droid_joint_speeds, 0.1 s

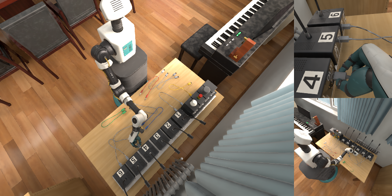R joints 23 7 77 -37 -68 121, 590 -398 53, 69 -7 -72, -17 -98 -7, 4, tips 13 34 124, 15 61 125, 6 45 63, -10 43 56, -22 42 51. Torso joints 325. Base. Camera 660 -373 1199, -25 24 -94, 69 72 0

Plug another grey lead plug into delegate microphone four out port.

[0.10, -0.03, -0.09, -0.02, -0.11, 0.27, 1.00, 0.018, -0.003, 0.005, 0.000, 0.000, 0.000, 0.000, 0.000, 0.000, 0.000, 0.000, 0.000, 0.000, 0.000, 0.000, 0.000, 0.000, 0.000, 0.00]
